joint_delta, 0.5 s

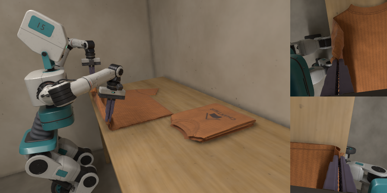R joints 132 73 -122 112 -65 108 -51, 310 -372 862, -31 0 -95, -95 2 31, 4. L joints 148 34 -116 113 -39 86 -26, 316 130 968, -9 0 -100, 100 -2 -9, 3. Torso joints 196. Base. Camera 190 -1326 1284, 32 89 -32, 92 -37 -10

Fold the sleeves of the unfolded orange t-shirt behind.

R507524506537501509516497 L526516501541516491523498 B519500495
